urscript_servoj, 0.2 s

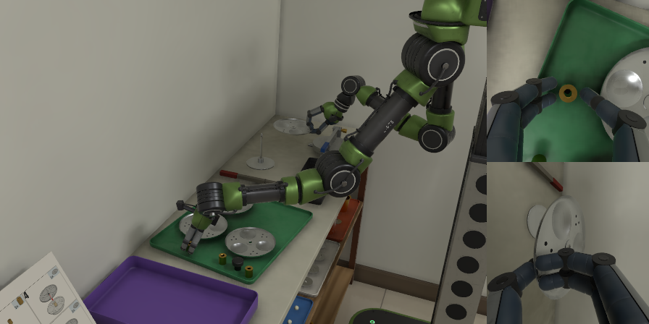R joints 14 -11 126 14 -93 -31, 527 -228 172, 85 32 -42, 40 15 91, 0, tips 0 -27 146, 12 -22 115, -12 -23 113. L joints 32 29 59 45 -87 57, 648 461 29, 37 6 -93, 17 -99 0, 29, tips 0 24 146, 12 -22 147, -12 -22 147. Torso joints 706. Base. Camera 6 1626 964, 34 -83 -45, -92 -39 2
servoj([0.2397, -0.1943, 2.1948, 0.2408, -1.6303, -0.5452]) # right
rq_move(255) # right
set_thumb([0.000, -0.027, 0.146]) # right
set_index([0.012, -0.022, 0.115]) # right
set_middle([-0.012, -0.023, 0.113]) # right
servoj([0.5598, 0.5066, 1.0261, 0.7849, -1.5211, 1.0003]) # left
rq_move(196) # left
set_thumb([0.000, 0.024, 0.146]) # left
set_index([0.012, -0.022, 0.147]) # left
set_middle([-0.012, -0.022, 0.147]) # left
set_torso([0.706])
set_base([0.000, 0.000, 0.0000])

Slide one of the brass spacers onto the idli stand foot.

servoj([0.2402, -0.1953, 2.1955, 0.2413, -1.6290, -0.5457]) # right
set_thumb([0.000, -0.021, 0.146]) # right
set_index([0.012, -0.024, 0.113]) # right
set_middle([-0.012, -0.027, 0.110]) # right
servoj([0.5588, 0.5047, 1.0168, 0.7852, -1.5119, 0.9929]) # left
rq_move(195) # left
set_base([0.000, 0.000, -0.0002])
